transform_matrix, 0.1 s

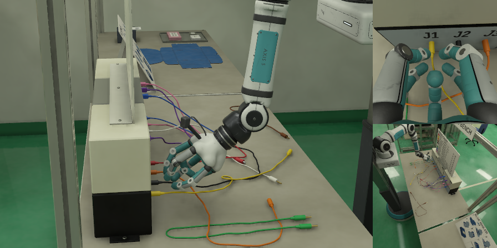R 633 259 96, 76 -4 -65, -55 -56 -61, 29, tips 0 -25 147, 24 -8 146, 12 17 146, 13 -17 93, -19 -6 147. Base. Camera 771 1524 716, -12 -93 -35, -99 13 0
matrix: 0.345 -0.553 0.759 0.633 -0.825 -0.564 -0.035 0.259 0.447 -0.614 -0.650 0.096; gripper: 0.029; thumb: 0.000 -0.025 0.147; index: 0.024 -0.008 0.146; middle: 0.012 0.017 0.146; ring: 0.013 -0.017 0.093; little: -0.019 -0.006 0.147
base: 0.000 0.000 0.000

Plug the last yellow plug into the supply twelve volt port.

matrix: 0.229 -0.632 0.740 0.594 -0.865 -0.481 -0.143 0.241 0.447 -0.608 -0.657 0.104; thumb: 0.000 -0.024 0.146; ring: 0.013 -0.017 0.094; little: -0.019 -0.006 0.146
